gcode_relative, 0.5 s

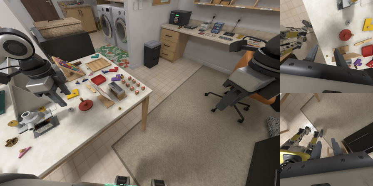R 302 -239 310, 0 0 -100, 42 -91 0, 33. L 343 328 238, -1 -1 -100, 95 32 -1, 53. Base. Head 4 48. Camera 119 6 541, 67 5 -74, 7 -100 0

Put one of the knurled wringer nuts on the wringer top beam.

T2 G91 G1 X12.6 Y30.4 Z-24.4 A0.0 B0.1 C41.1 S53.0
